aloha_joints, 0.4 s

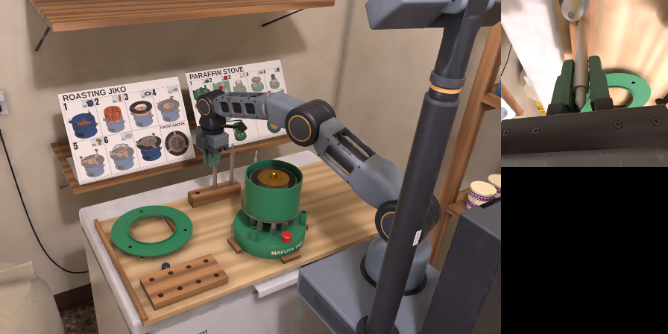R joints -18 59 48 0 74 99, 650 188 166, 0 0 -100, -99 -16 0, 13. Torso joints 567. Base. Camera -493 789 925, 72 -47 -52, -52 -85 5
[-0.307, 1.024, 0.830, 0.003, 1.286, 1.721, 0.14, 0.567, 0.000, 0.000, 0.000]

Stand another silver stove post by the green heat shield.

[-0.307, 1.015, 0.821, 0.003, 1.305, 1.721, 0.00, 0.567, 0.000, 0.000, 0.000]
